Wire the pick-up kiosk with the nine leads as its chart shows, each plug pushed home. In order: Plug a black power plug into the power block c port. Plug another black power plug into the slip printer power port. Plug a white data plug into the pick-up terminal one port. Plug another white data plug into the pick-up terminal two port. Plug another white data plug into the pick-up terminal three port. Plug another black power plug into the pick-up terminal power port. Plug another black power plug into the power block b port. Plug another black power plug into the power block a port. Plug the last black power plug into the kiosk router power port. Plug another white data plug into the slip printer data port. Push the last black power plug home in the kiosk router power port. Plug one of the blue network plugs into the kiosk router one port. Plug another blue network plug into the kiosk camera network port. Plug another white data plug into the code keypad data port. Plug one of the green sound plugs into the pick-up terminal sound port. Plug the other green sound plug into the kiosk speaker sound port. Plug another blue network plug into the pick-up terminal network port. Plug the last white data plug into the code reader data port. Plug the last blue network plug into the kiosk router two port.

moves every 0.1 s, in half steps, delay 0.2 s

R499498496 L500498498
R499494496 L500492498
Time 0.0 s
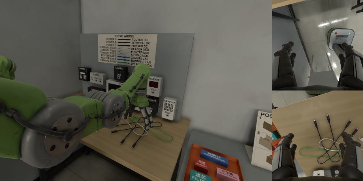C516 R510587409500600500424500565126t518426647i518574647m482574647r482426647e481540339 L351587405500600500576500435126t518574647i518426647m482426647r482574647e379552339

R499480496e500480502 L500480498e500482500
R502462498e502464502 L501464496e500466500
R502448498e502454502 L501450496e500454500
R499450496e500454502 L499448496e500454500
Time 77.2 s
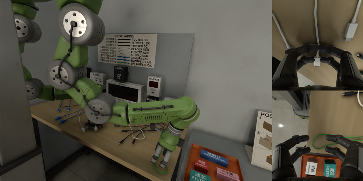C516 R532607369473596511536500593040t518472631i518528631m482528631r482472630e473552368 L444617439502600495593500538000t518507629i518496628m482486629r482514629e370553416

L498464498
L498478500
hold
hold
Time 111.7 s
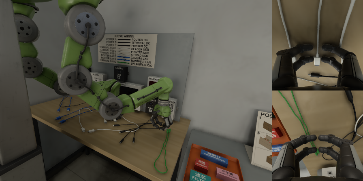C516 R543603421503600504422500563003t519491631i518510630m482509631r482491630e476555380 L468622472502600495592500539017t519516630i518483630m482484631r482516631e401552435

Lt500497501i500504501m500499500r500500499
Lt500497500i500504500m500499499r500501499
Lt500497500i500504500
Lt500497500i500505500
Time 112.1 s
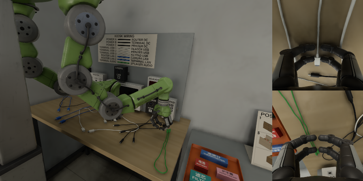C516 R543603421503600504422500563003t519491631i518510630m482509631r482491630e476555380 L468622472502600495592500539008t519513630i518488630m482484631r482516631e401552435

Lt500497501
Lt500497501i500504501
Lt500497501i500504501
Lt500497500i500505500
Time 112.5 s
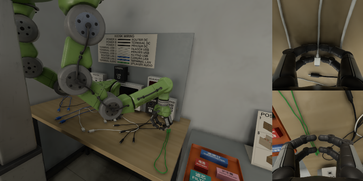C516 R543603421503600504422500563003t519491631i518510630m482509631r482491630e476555380 L468622472502600495592500539001t519509630i518492630m482484630r482516631e401552435

L495504497t500496500i500505500
Lt500498500i500503500
Lt500493495i500513492m500512494r500488494
Lt500485488i500523481m500524485r500476485
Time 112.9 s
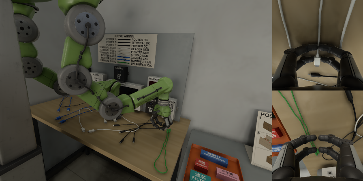C516 R543603421503600504422500563003t519491631i518510630m482509631r482491630e476555380 L468622472502600496592500539000t519508631i518493631m482484630r482516631e401552435

Lt500479482i500530471m500530476r500470476
Li500529473m500529477r500471477
Lt500481484i500529474
Li500529475r500471478
hold
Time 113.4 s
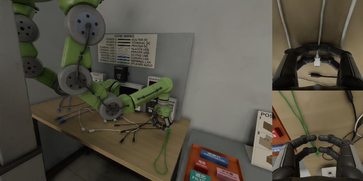C516 R543603421503600504422500563003t519491631i518510630m482509631r482491630e476555380 L468622472502600495592500539000t519507629i518495629m482486629r482514629e401552435

hold
Lm500529478
hold
L498500498
L498490498t499481485
L496478499
L498464500
